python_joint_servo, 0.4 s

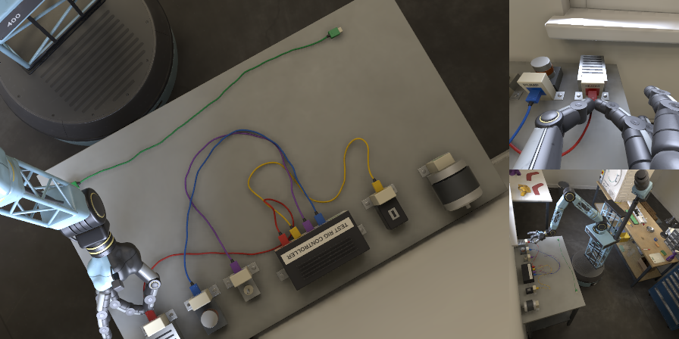R joints 36 51 11 118 -4 -43 81, 770 -319 56, 78 -27 -56, -33 -94 0, 0, tips 0 -11 175, 30 94 176, 0 8 177, -30 94 176. Torso joints 527. Base. Camera 820 -11 1486, -6 6 -100, 72 70 0
arm.servo_j([0.620, 0.889, 0.189, 2.055, -0.078, -0.754, 1.411])
arm.gripper.move(0.000)
arm.move_thumb(0.000, -0.011, 0.175)
arm.move_index(0.030, 0.094, 0.176)
arm.move_middle(0.000, 0.008, 0.177)
arm.move_ring(-0.030, 0.094, 0.176)
torso.move(0.527)
base.move(0.000, 0.000, 0.000)

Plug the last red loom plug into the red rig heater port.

arm.servo_j([0.616, 0.890, 0.188, 2.050, -0.070, -0.749, 1.409])
arm.move_thumb(0.000, -0.017, 0.175)
arm.move_index(0.030, 0.119, 0.162)
arm.move_middle(0.000, 0.011, 0.175)
arm.move_ring(-0.030, 0.117, 0.163)
